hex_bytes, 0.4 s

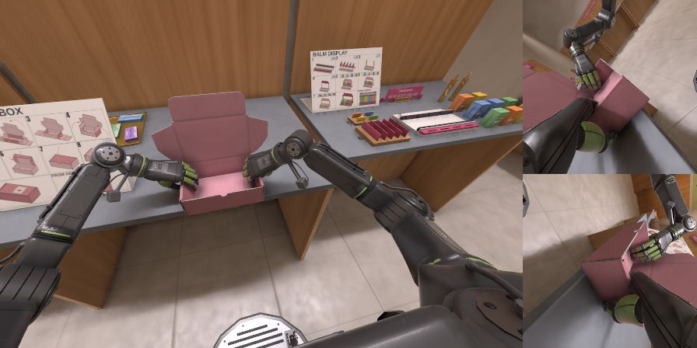R -9 485 469, -7 84 53, -95 11 -30, 3, tips 20 50 122, 20 68 124, 3 67 124, -13 65 121, -28 67 109. L -256 483 406, 14 96 23, -98 17 -12, 17, tips 16 -45 123, 21 -78 125, 3 -76 124, -13 -74 121, -27 -75 109. Base. Camera 1356, 0 71 70, 100 0 0

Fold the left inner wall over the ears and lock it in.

8018057FC800800800FF08008008008008008008008008008008008008008008007CF8027FC88B6FA83BFB97F17FF8087F88157FB8008008008008008008018247FE800800800
